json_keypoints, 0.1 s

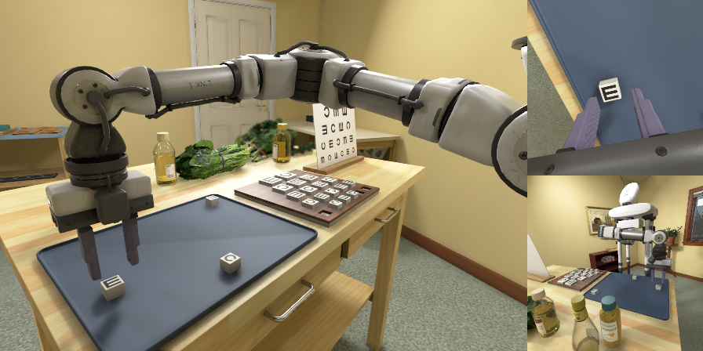R 669 306 54, 0 0 -100, -8 -100 0, 39. Base. Camera 284 430 288, 63 -72 -29, -75 -66 1
{"arm": {"points": [669.2, 306.7, 174.2, 671.5, 335.6, 54.2, 667.0, 276.9, 54.3]}, "base": [0.0, 0.0, 0.000]}

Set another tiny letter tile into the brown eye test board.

{"arm": {"points": [670.9, 311.2, 172.2, 673.7, 340.9, 52.3, 669.7, 282.1, 52.2]}}
